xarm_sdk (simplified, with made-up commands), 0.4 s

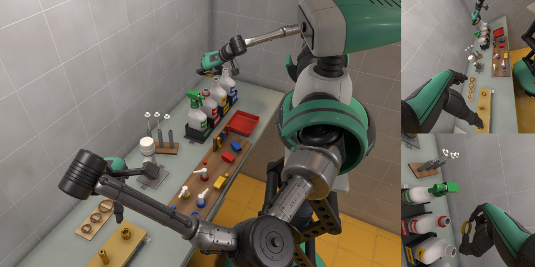R 419 -388 1091, 16 -47 -87, 95 31 1, 20, tips 17 22 107, 17 70 108, 6 45 63, -10 43 56, -22 42 51. L 438 422 1259, 0 0 -100, -35 94 0, 96, tips 15 12 123, 21 -106 124, 4 -106 125, -13 -107 122, -28 -104 102. Base. Camera 156 784 1823, 19 -72 -67, -97 -24 -2
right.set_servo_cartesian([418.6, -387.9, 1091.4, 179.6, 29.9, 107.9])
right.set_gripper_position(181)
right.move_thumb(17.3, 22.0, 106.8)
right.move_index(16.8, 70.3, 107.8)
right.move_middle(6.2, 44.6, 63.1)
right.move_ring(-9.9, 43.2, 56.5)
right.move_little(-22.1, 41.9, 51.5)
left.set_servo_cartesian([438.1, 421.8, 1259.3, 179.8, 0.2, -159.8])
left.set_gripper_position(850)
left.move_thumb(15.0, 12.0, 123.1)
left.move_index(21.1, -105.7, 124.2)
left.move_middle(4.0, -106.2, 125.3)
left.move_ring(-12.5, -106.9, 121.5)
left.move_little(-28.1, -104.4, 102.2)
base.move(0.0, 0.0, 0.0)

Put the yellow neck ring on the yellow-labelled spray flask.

right.set_servo_cartesian([412.7, -436.3, 1074.4, 179.7, 31.2, 113.3])
right.set_gripper_position(45)
right.move_thumb(16.3, 24.0, 105.8)
right.move_index(17.3, 65.5, 105.9)
right.move_middle(6.2, 45.0, 63.8)
right.move_ring(-10.0, 42.6, 57.1)
right.move_little(-21.8, 41.9, 51.5)
left.set_servo_cartesian([438.4, 421.9, 1259.1, 179.8, 0.2, -159.8])
base.move(0.1, 0.1, 0.0)
